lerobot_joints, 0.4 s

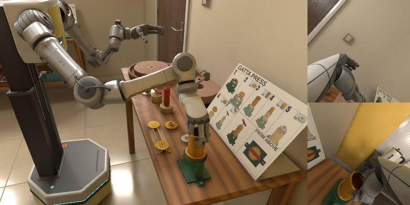R joints 37 48 -6 70 9 -100 74, 647 -678 164, 0 -1 -100, 12 -99 1, 47, tips 13 17 134, 26 82 136, 6 79 135, -11 47 60. L joints 23 14 -41 123 -28 -52 117, 608 -22 329, 56 -82 -14, -81 -51 -28, 104, tips 9 10 133, 25 -112 135, 6 -113 135, -11 -113 131. Torso joints 763. Base. Camera 420 -1225 646, 13 84 -52, 99 -15 0
{"right_j1.pos": 36.7, "right_j2.pos": 47.8, "right_j3.pos": -6.2, "right_j4.pos": 69.9, "right_j5.pos": 9.4, "right_j6.pos": -99.6, "right_j7.pos": 74.2, "right_grip.pos": 46, "right_thumb_x.pos": 13.1, "right_thumb_y.pos": 17.1, "right_thumb_z.pos": 134.2, "right_index_x.pos": 25.8, "right_index_y.pos": 82.4, "right_index_z.pos": 135.7, "right_middle_x.pos": 5.7, "right_middle_y.pos": 78.8, "right_middle_z.pos": 134.6, "right_ring_x.pos": -10.8, "right_ring_y.pos": 47.1, "right_ring_z.pos": 60.0, "left_j1.pos": 23.2, "left_j2.pos": 13.5, "left_j3.pos": -40.7, "left_j4.pos": 122.5, "left_j5.pos": -28.5, "left_j6.pos": -51.6, "left_j7.pos": 116.6, "left_grip.pos": 100, "left_thumb_x.pos": 8.8, "left_thumb_y.pos": 9.9, "left_thumb_z.pos": 133.1, "left_index_x.pos": 24.9, "left_index_y.pos": -112.5, "left_index_z.pos": 134.8, "left_middle_x.pos": 6.5, "left_middle_y.pos": -112.6, "left_middle_z.pos": 135.3, "left_ring_x.pos": -11.4, "left_ring_y.pos": -113.2, "left_ring_z.pos": 131.3, "t1.pos": 762.8, "forward.pos": 0.0, "left.pos": 0.0, "turn_left.pos": 0.0}

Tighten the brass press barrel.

{"right_j1.pos": 41.9, "right_j2.pos": 45.0, "right_j3.pos": -6.7, "right_j4.pos": 61.8, "right_j5.pos": 4.7, "right_j6.pos": -105.3, "right_j7.pos": 84.9, "right_grip.pos": 31, "right_thumb_x.pos": 15.1, "right_thumb_y.pos": 40.1, "right_thumb_z.pos": 129.2, "right_index_x.pos": 24.8, "right_index_y.pos": 70.3, "right_index_z.pos": 133.7, "right_middle_x.pos": 6.5, "right_middle_y.pos": 70.1, "right_middle_z.pos": 131.7, "right_ring_x.pos": -10.8, "right_ring_y.pos": 47.2, "right_ring_z.pos": 60.1, "left_j1.pos": 23.2, "left_j2.pos": 13.5, "left_j3.pos": -40.7, "left_j4.pos": 122.6, "left_j5.pos": -28.5, "left_j6.pos": -51.6, "left_j7.pos": 116.6, "left_grip.pos": 100, "left_thumb_x.pos": 8.8, "left_thumb_y.pos": 9.9, "left_thumb_z.pos": 133.1, "left_index_x.pos": 24.9, "left_index_y.pos": -112.5, "left_index_z.pos": 134.8, "left_middle_x.pos": 6.5, "left_middle_y.pos": -112.5, "left_middle_z.pos": 135.3, "left_ring_x.pos": -11.4, "left_ring_y.pos": -113.2, "left_ring_z.pos": 131.3, "t1.pos": 762.8, "forward.pos": -0.1, "left.pos": 0.2, "turn_left.pos": 0.0}
